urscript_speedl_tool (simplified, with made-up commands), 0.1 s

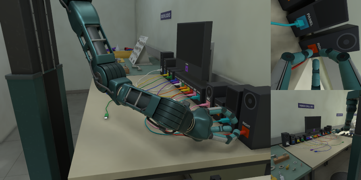R 279 295 531, 96 20 19, 27 -64 -72, 20, tips 0 -18 153, 16 9 152, -16 9 152. Base. Camera 1210, -1 30 95, 100 3 0

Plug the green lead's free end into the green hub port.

speedl(in_tool([0.062, -0.039, -0.073, -0.07, -0.37, 0.35]), a=5)
rq_move(251)
set_thumb([0.000, 0.072, -0.030])
set_index([-0.090, -0.046, -0.050])
set_middle([0.090, -0.056, -0.050])
set_base([0.000, 0.000, 0.00])
